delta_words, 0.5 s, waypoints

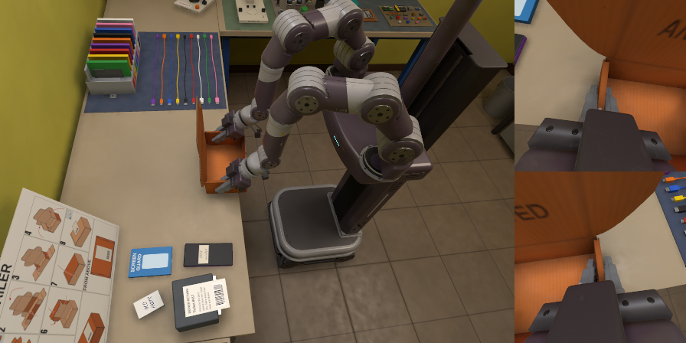R -67 905 754, -67 74 1, -10 -11 99, 19. L -39 913 539, -66 75 -9, -8 5 100, 14. Base. Camera 1709, 8 83 56, 100 -10 0

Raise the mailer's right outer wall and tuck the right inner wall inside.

R left 1 down 1 away 3 tipaway 1 close 11 L right 1 down 1 near 3 tipnear 1 close 14 B500500500
